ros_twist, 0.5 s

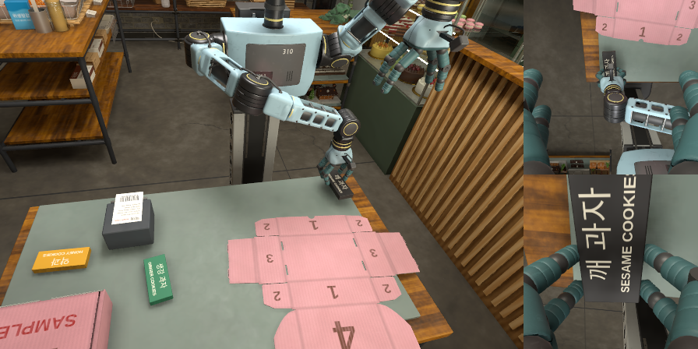R 362 186 57, 2 6 -100, 8 -99 -6, 48, tips 19 -32 131, 19 33 131, -19 33 131, -19 -31 131. L 527 187 492, 0 0 -100, 0 -100 0, 112, tips 19 66 131, 19 -66 131, -19 -66 131, -19 66 131. Base. Camera 1073 -290 776, -71 21 -67, 22 97 7

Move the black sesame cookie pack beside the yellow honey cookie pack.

right_twist: {linear: {x: 0.017, y: -0.053, z: 0.040}, angular: {x: 0.00, y: 0.00, z: -0.02}}
right_gripper: {position: 0.033}
right_thumb: {thumb_x: 0.000, thumb_y: 0.000, thumb_z: 0.000}
right_index: {index_x: 0.000, index_y: 0.000, index_z: 0.000}
right_middle: {middle_x: 0.000, middle_y: 0.000, middle_z: 0.000}
right_ring: {ring_x: 0.000, ring_y: 0.000, ring_z: 0.000}
left_twist: {linear: {x: 0.000, y: 0.000, z: 0.000}, angular: {x: 0.00, y: 0.00, z: 0.00}}
left_gripper: {position: 0.112}
left_thumb: {thumb_x: 0.000, thumb_y: 0.000, thumb_z: 0.000}
left_index: {index_x: 0.000, index_y: 0.000, index_z: 0.000}
left_middle: {middle_x: 0.000, middle_y: 0.000, middle_z: 0.000}
left_ring: {ring_x: 0.000, ring_y: 0.000, ring_z: 0.000}
cmd_vel: {linear: {x: 0.000, y: 0.000}, angular: {z: 0.000}}
